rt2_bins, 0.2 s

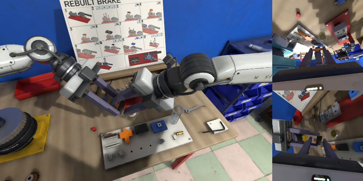R 399 52 126, 16 69 -71, -16 -69 -71, 50. L 402 63 125, -17 -69 -71, 97 -23 0, 45. Base. Head 0 48. Camera 149 0 482, 67 0 -74, 0 -100 0

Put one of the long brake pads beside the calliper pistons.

0 128 128 127 128 128 128 156 128 128 128 128 128 128 186 128 128 128 128 128
